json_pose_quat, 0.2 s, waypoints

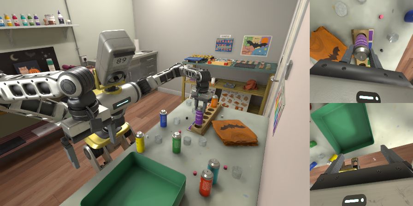R 358 -298 312, 0 0 -100, 0 -100 0, 110. L 387 356 156, 0 0 -100, -98 20 0, 44. Base. Camera 718 -447 632, -58 68 -45, 77 64 -4
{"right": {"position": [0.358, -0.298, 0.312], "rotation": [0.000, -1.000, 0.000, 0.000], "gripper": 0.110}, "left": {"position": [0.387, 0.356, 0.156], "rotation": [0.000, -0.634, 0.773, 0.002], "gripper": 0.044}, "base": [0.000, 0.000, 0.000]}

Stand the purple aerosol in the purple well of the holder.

{"left": {"position": [0.387, 0.356, 0.153], "gripper": 0.028}}
